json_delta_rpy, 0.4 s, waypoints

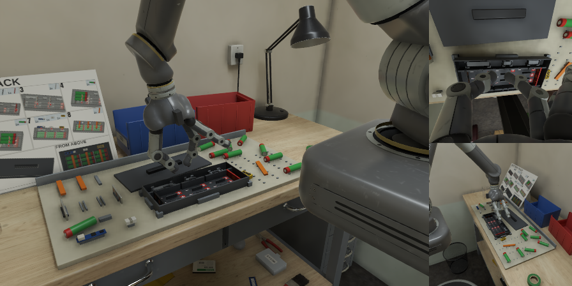R 516 129 91, -3 -19 -98, -12 -97 20, 14, tips 0 -19 176, 30 122 159, 0 18 178, -30 121 160. Base. Camera -79 515 436, 71 -59 -39, -64 -77 1

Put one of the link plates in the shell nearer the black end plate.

{"arm": {"position": {"x": 55.3, "y": 121.9, "z": -24.0}, "rotation": {"roll": 3.1, "pitch": -0.4, "yaw": -0.2}, "thumb": {"thumb_x": 0.0, "thumb_y": 0.1, "thumb_z": -0.1}, "index": {"index_x": 0.0, "index_y": 2.8, "index_z": -2.0}, "middle": {"middle_x": 0.0, "middle_y": 0.6, "middle_z": 0.1}, "ring": {"ring_x": 0.0, "ring_y": 3.2, "ring_z": -3.0}}, "base": {"forward": 0.2, "left": 0.0, "turn_left": 0.0}}
